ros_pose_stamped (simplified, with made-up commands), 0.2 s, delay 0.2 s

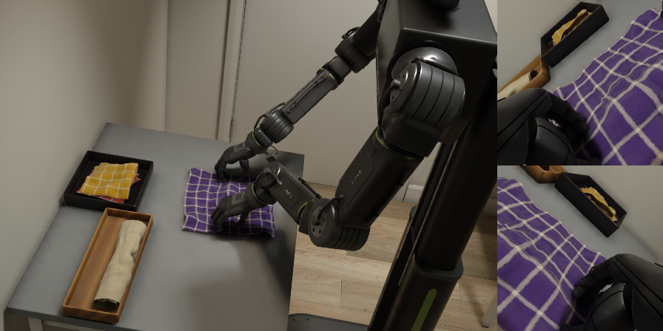R 404 -191 12, 1 6 -100, 99 14 2, 32, tips 12 18 104, 18 62 105, 3 64 105, -11 61 102, -23 63 92. L 380 -25 12, 3 -5 -100, -100 -9 -2, 31, tips 13 -19 104, 18 -61 105, 3 -63 105, -11 -61 102, -23 -62 92. Base. Camera 286 1093 1111, 5 -78 -63, -98 -15 11
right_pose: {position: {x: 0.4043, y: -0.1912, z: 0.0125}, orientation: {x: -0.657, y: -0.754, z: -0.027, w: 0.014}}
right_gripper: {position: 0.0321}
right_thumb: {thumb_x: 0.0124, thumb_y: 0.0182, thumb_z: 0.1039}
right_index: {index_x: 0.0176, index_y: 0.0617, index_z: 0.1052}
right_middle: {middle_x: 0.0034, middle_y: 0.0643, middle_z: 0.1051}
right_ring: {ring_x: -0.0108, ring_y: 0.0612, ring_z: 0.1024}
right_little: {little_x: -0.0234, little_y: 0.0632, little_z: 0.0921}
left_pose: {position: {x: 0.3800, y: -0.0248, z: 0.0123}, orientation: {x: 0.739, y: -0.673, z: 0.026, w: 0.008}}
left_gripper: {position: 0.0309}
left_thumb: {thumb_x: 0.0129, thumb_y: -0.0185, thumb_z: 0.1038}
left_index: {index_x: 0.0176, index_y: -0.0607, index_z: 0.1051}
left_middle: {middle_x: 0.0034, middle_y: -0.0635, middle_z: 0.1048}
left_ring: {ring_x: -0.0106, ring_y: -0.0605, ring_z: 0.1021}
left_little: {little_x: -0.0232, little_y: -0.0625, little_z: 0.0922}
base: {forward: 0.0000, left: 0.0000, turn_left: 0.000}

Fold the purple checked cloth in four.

right_pose: {position: {x: 0.4055, y: -0.1917, z: 0.0095}, orientation: {x: -0.657, y: -0.754, z: -0.028, w: 0.014}}
right_gripper: {position: 0.0069}
right_thumb: {thumb_x: 0.0137, thumb_y: 0.0332, thumb_z: 0.1015}
right_index: {index_x: 0.0176, index_y: 0.0525, index_z: 0.1038}
right_middle: {middle_x: 0.0037, middle_y: 0.0558, middle_z: 0.1039}
right_ring: {ring_x: -0.0108, ring_y: 0.0543, ring_z: 0.1024}
right_little: {little_x: -0.0234, little_y: 0.0554, little_z: 0.0921}
left_pose: {position: {x: 0.3813, y: -0.0252, z: 0.0097}, orientation: {x: 0.739, y: -0.673, z: 0.026, w: 0.007}}
left_gripper: {position: 0.0083}
left_thumb: {thumb_x: 0.0135, thumb_y: -0.0325, thumb_z: 0.1019}
left_index: {index_x: 0.0176, index_y: -0.0524, index_z: 0.1042}
left_middle: {middle_x: 0.0034, middle_y: -0.0567, middle_z: 0.1035}
left_ring: {ring_x: -0.0106, ring_y: -0.0544, ring_z: 0.1021}
left_little: {little_x: -0.0231, little_y: -0.0560, little_z: 0.0918}
